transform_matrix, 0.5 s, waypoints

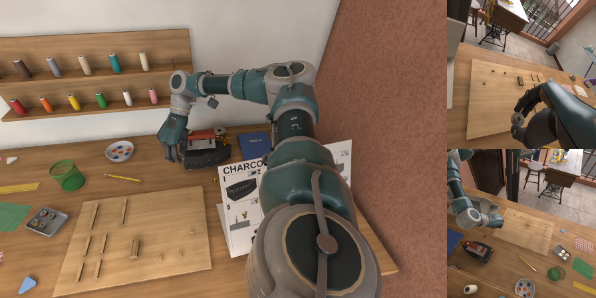R 458 -418 199, -2 0 -100, -9 100 0, 19, tips 15 30 124, 24 64 125, 6 64 125, -10 43 56, -22 42 50. Base. Head -60 45. Camera 95 -77 704, 36 -61 -71, -86 -51 0
matrix: -0.996 -0.088 -0.018 0.458 -0.088 0.996 0.001 -0.418 0.018 0.003 -1.000 0.199; gripper: 0.019; thumb: 0.015 0.030 0.124; index: 0.024 0.064 0.125; middle: 0.006 0.064 0.125; ring: -0.010 0.043 0.056; little: -0.022 0.042 0.050
base: 0.000 0.000 0.000
head: -1.039 0.779

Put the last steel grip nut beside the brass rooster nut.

matrix: -0.886 0.464 0.000 0.479 0.464 0.885 -0.024 -0.553 -0.011 -0.022 -1.000 0.213; gripper: 0.004; thumb: 0.016 0.039 0.122; index: 0.023 0.060 0.124; middle: 0.006 0.059 0.123; ring: -0.010 0.042 0.056; little: -0.021 0.041 0.051
